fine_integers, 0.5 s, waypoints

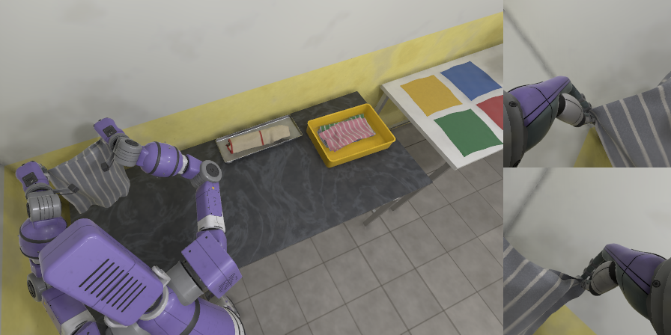R 645 -175 493, 61 0 -79, 79 1 61, 0, tips 16 43 123, 22 56 126, 4 54 125, -12 49 122. L 638 60 497, 62 0 -79, -79 0 -62, 0, tips 16 -39 125, 22 -52 126, 4 -49 126, -13 -47 122. Base. Camera -155 -175 1308, 36 -32 -87, -67 -75 0
64468,-17517,49300,18361,18532,6194,0,1568,4345,12273,2176,5584,12560,374,5438,12473,-1209,4942,12176,63819,5978,49667,-18411,18379,-6362,0,1602,-3851,12536,2206,-5182,12612,431,-4856,12643,-1264,-4714,12198,0,0,0

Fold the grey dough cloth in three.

64415,-17645,49314,18368,18529,6213,0,1722,5906,11609,2005,4272,11983,424,4870,12183,-1209,4936,12177,63750,5838,49734,-18400,18377,-6353,0,1780,-6394,11503,1914,-3698,11977,483,-3963,12221,-1263,-4763,12195,-3518,-6954,-520
